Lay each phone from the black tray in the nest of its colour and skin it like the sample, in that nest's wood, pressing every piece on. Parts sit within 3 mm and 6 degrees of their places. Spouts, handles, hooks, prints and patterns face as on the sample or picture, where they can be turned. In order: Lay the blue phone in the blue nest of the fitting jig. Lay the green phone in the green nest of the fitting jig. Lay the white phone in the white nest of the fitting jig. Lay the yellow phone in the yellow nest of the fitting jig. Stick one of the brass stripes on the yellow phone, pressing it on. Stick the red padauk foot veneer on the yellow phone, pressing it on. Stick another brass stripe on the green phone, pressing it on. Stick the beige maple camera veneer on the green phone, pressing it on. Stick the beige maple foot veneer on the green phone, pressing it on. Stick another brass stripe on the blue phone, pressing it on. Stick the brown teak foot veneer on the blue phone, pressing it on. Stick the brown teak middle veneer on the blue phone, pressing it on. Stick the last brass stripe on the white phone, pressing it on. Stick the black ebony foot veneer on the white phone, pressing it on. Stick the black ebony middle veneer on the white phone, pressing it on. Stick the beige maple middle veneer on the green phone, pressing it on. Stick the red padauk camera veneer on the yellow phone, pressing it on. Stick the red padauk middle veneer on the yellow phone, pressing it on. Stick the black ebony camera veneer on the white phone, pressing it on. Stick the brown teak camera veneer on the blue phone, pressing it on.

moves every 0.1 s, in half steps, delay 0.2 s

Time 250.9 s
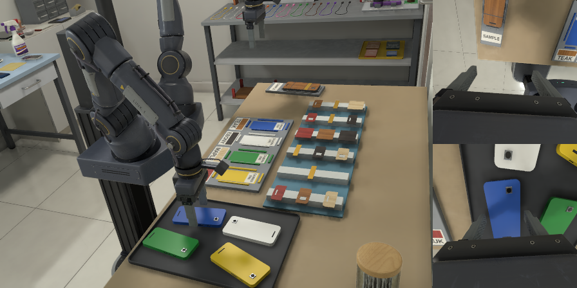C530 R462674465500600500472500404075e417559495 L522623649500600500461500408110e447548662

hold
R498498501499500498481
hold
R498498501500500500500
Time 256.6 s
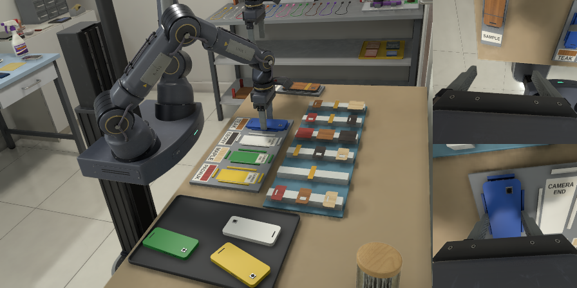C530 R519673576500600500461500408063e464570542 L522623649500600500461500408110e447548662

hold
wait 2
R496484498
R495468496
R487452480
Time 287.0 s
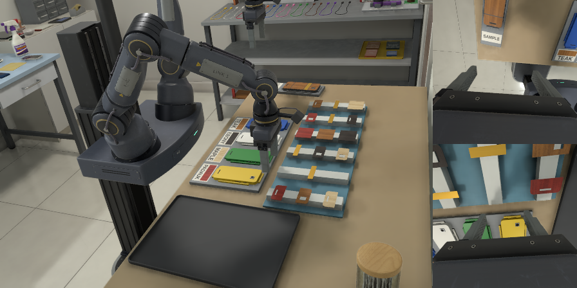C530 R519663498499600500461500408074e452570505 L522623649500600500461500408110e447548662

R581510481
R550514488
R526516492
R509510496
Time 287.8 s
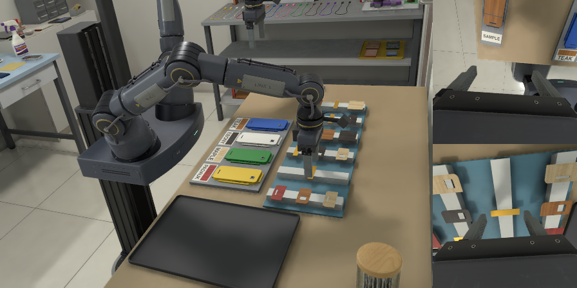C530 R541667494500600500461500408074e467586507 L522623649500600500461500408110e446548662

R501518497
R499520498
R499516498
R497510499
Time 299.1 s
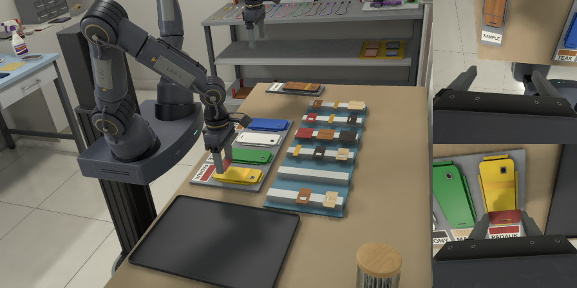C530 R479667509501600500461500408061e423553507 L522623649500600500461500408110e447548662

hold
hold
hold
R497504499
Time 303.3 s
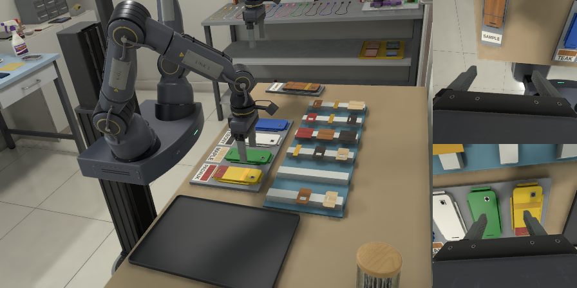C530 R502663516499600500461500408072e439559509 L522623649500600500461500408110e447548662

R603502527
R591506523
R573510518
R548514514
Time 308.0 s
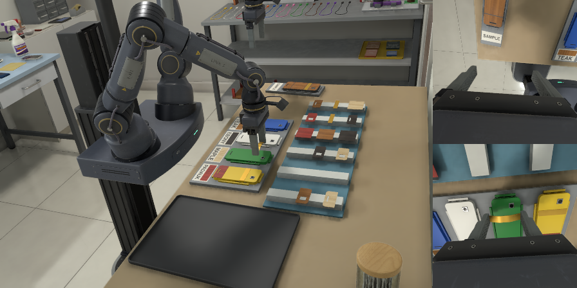C530 R506667526500600500461500408060e445560514 L522623649500600500461500408110e447548662

R497502499
hold
hold
hold
R498506501
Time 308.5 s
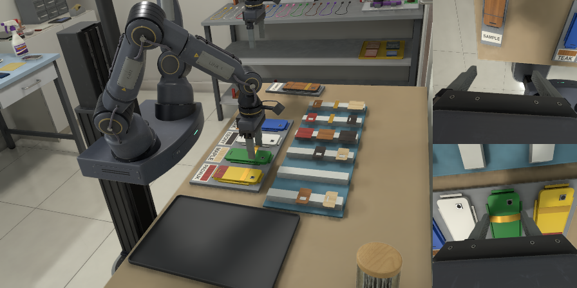C530 R505669526500600500461500408060e446561514 L522623649500600500461500408110e447548662

R498512501
R497514499
R497508499
R497504499
R497502499500500500507
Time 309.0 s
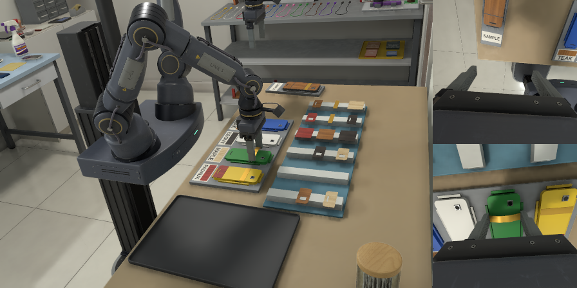C530 R505672526500600500461500408060e447562514 L522623649500600500461500408110e447548662

hold
hold
hold
hold
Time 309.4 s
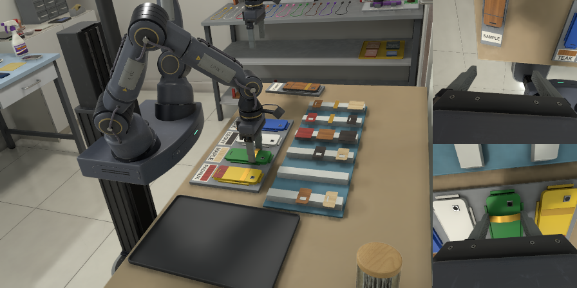C530 R505672526500600500461500408060e447562514 L522623649500600500461500408110e447548662

hold
hold
R500490500
R500484500500500500460
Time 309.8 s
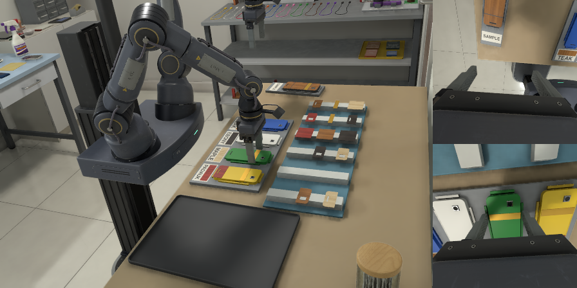C530 R505672526500600500461500408067e447562514 L522623649500600500461500408110e447548662

R498486501500500500460
R497494499500500500460
hold
hold
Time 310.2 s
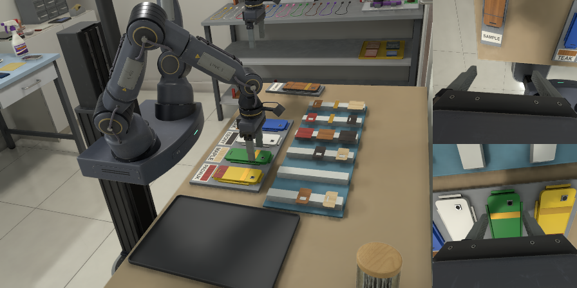C530 R505670527500600500461500408067e446561514 L522623649500600500461500408110e447548662

R497498499500500500461
hold
hold
R498500501
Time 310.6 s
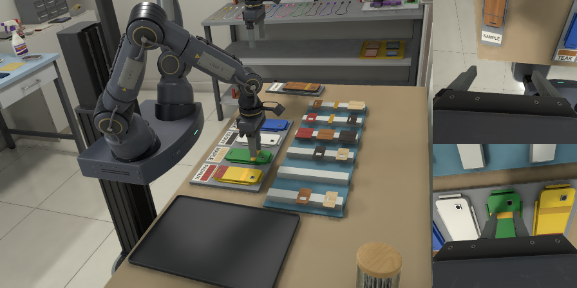C530 R505670526499600500461500408016e446561514 L522623649500600500461500408110e447548662

R498506501
R497512499
R499510498
R499506498
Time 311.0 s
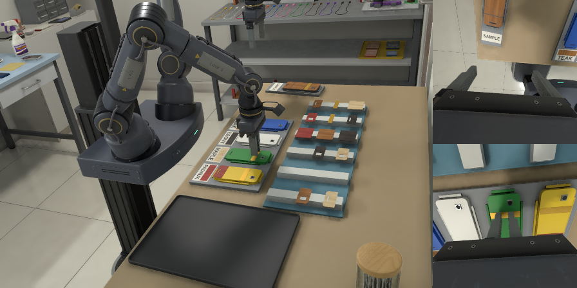C530 R505671527499600500461500408013e447562514 L522623649500600500461500408110e447548662

R500504500
R497504499
R497506499
R497508499
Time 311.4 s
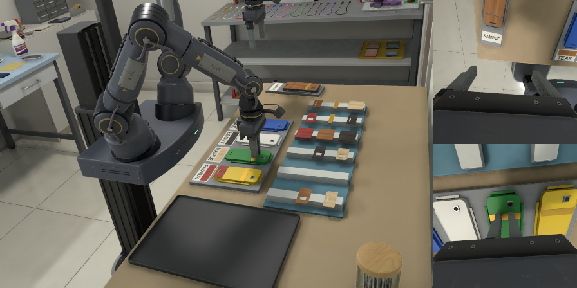C530 R505672526500600500461500408013e447562514 L522623649500600500461500408110e447548662

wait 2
R497496499
R500480500
R517462496501500497500
R538454491499500496540
R568464483498500494540
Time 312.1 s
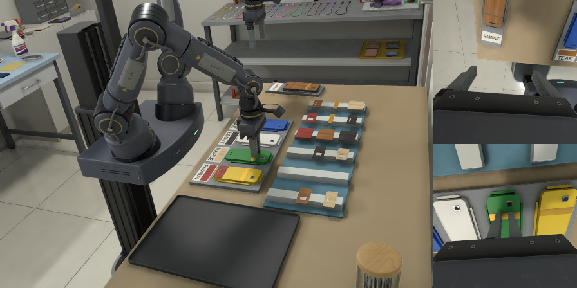C530 R506670526500600500461500408013e446561514 L522623649500600500461500408110e447548662

R595478477496500493540
R609490472496500493540
R610496474497500492537
R612498473496500491500
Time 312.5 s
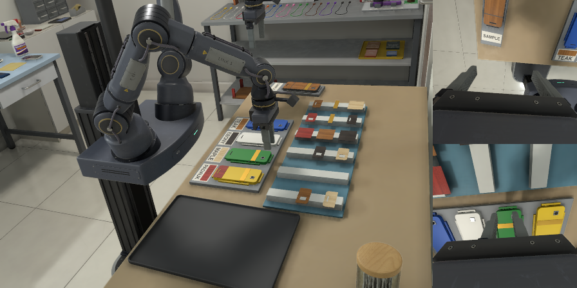C530 R522663522504600498461500408043e454566515 L522623649500600500461500408110e447548662

R607500473496500491500
R609500472496500491500
R609500472496500491500
R597504476497500492500
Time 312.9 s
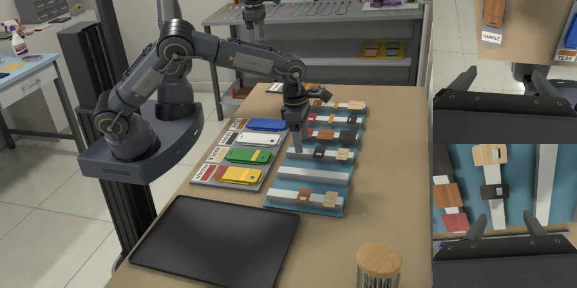C530 R545663517509600496461500408072e468580518 L522623649500600500461500408110e446548662

R581508481497500492500
R552512487497500492500
R526512492497500492500
R509508496
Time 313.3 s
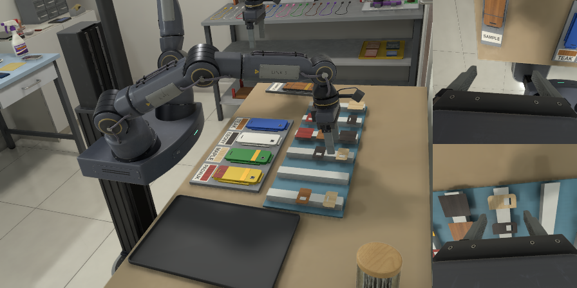C530 R564665512513599494461500408072e479599522 L522623649500600500461500408110e446548662

R502502499
hold
hold
hold
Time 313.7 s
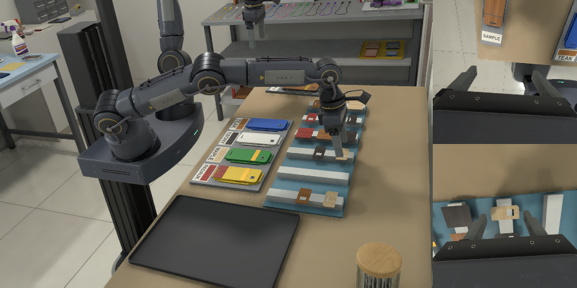C530 R566667512515599493461500408072e480600522 L522623649500600500461500408110e446548662

hold
hold
R496498498
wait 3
R498508501
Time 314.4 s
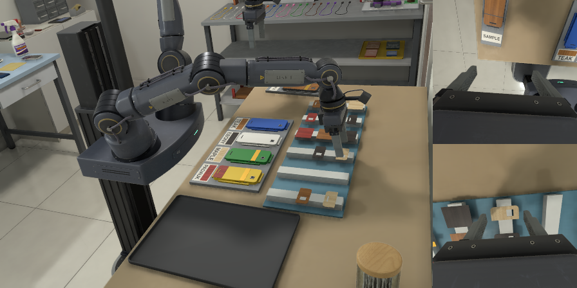C530 R566666512516599493461500408072e479600522 L522623649500600500461500408110e446548662

R500518500
R499522498
R499518498
R497512499
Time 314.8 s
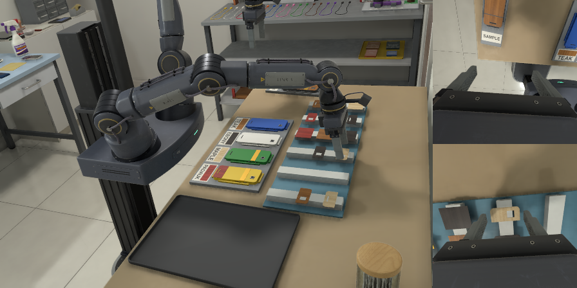C530 R567669512516599493461500408072e480602522 L522623649500600500461500408110e446548662

hold
hold
R497500499502500499485
hold
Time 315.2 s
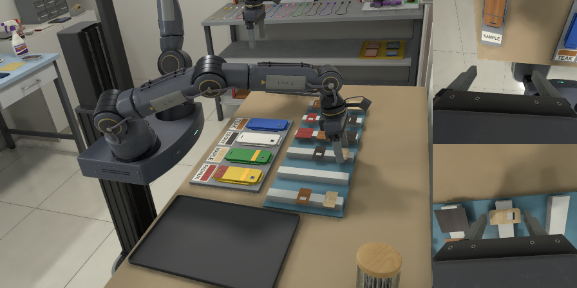C530 R567671512516599493461500408072e480602522 L522623649500600500461500408110e446548662

R497498499
hold
hold
hold
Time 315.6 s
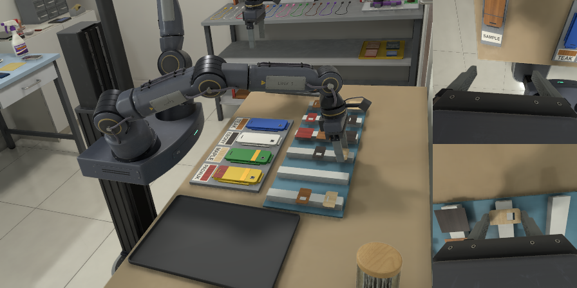C530 R567671512516599494461500408061e480602521 L522623649500600500461500408110e446548662

R497496499500500500495
R497488499
R496478501
R483470504
R466468506
R442470510
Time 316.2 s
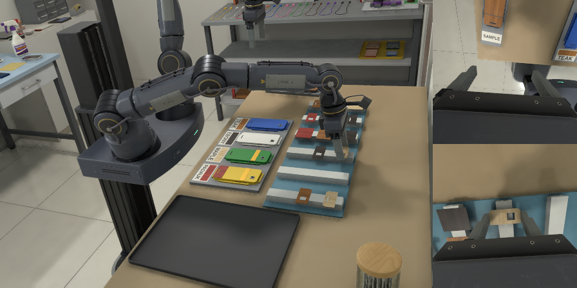C530 R567669512516599494461500408061e479599521 L522623649500600500461500408110e446548662

R419482516
R403490520e435408479
R395496523e432418481
R392498522
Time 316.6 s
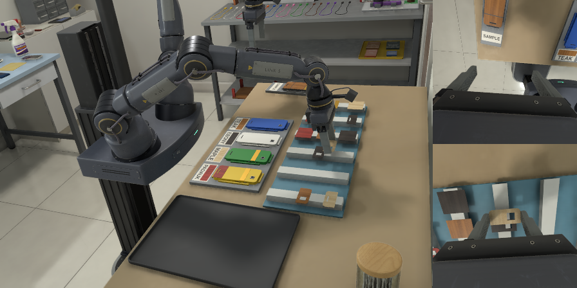C530 R554664515516598493461500408061e467579518 L522623649500600500461500408110e446548662

R390500523
R389502525
R391504525
R399510522
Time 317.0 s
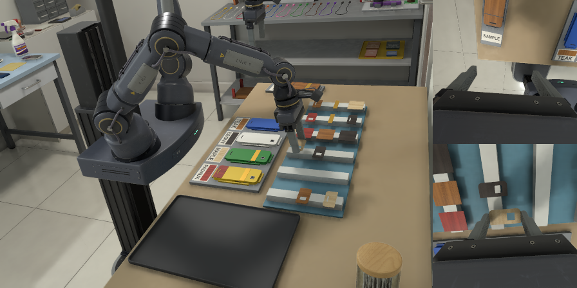C530 R534664519517598493461500408061e456568516 L522623649500600500461500408110e447548662

R419516516
R445520511
R470522506
R487516502
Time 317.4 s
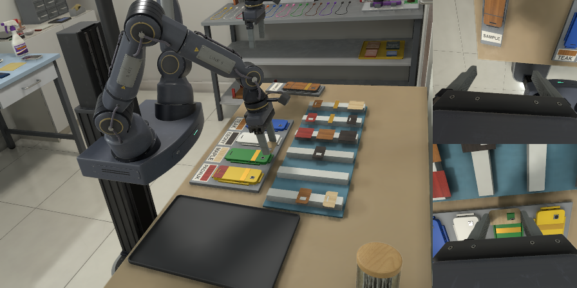C530 R513666524516598494461500408061e443558517 L522623649500600500461500408110e447548662

hold
hold
R500504500
R500512500
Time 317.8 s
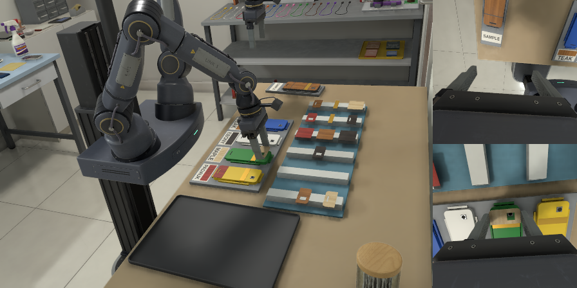C530 R510669524516599494461500408061e444558517 L522623649500600500461500408110e447548662

R499514498499502498500
R499510498
R498504501
R498502501500500500510
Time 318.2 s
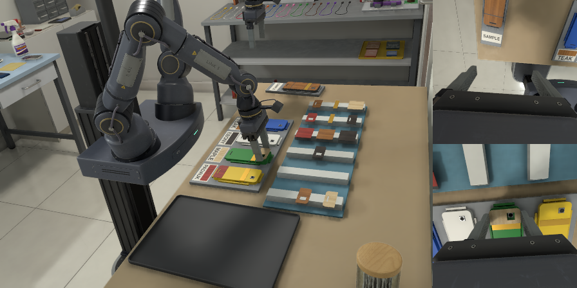C530 R511671524516598493460500408061e445559518 L522623649500600500461500408110e447548662

R497500499500500500506
hold
hold
R499498498501500502500
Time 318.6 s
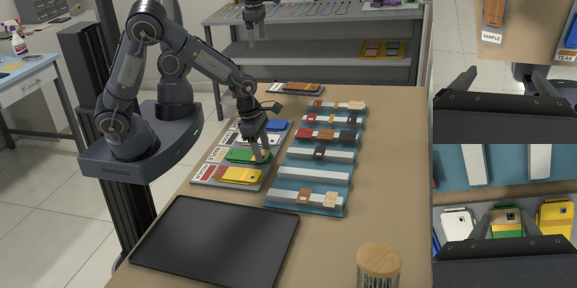C530 R511672524516598493460500408069e446559518 L522623649500600500461500408110e447548662

R499494498504500509500
R498490501507500517500
R498490501509500520500
R498492501509500520500
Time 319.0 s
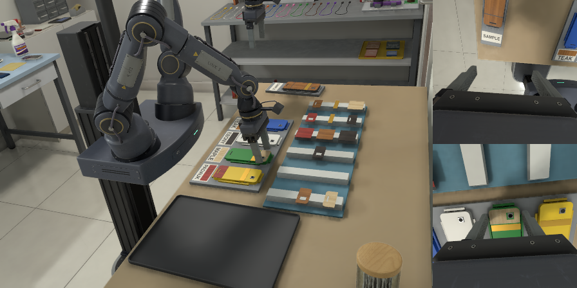C530 R511671524513599494460500408067e446560517 L522623649500600500461500408110e447548662

R497496499506500513500
hold
hold
R496500501500500500472
